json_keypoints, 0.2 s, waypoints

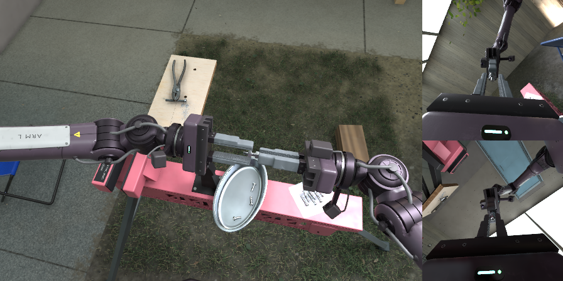R 450 -146 369, 0 100 0, -81 0 58, 12. L 450 -109 369, -1 -100 0, -52 0 -85, 25. Camera 191 -131 878, 47 16 -87, 22 -97 -6
{"right": {"points": [449.3, -265.6, 369.5, 462.9, -145.7, 360.0, 436.5, -145.6, 378.9]}, "left": {"points": [450.8, 11.1, 369.0, 438.2, -108.9, 350.0, 461.8, -109.0, 388.7]}}

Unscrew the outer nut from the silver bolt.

{"right": {"points": [449.5, -265.5, 369.1, 456.6, -145.5, 362.1, 443.0, -145.6, 376.7]}, "left": {"points": [451.3, 11.0, 369.8, 447.0, -109.0, 360.3, 454.0, -109.0, 379.4]}}
